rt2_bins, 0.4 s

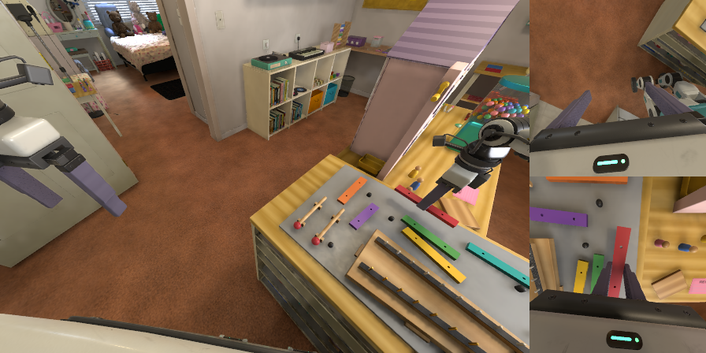R 539 -453 68, 1 0 -100, 67 -74 0, 27. L 293 372 259, 0 0 -100, 0 -100 0, 128. Base. Head 8 47. Camera 149 11 533, 68 9 -73, 13 -99 0

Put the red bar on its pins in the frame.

0 104 153 149 129 128 69 255 128 128 128 128 128 128 0 128 128 128 128 128
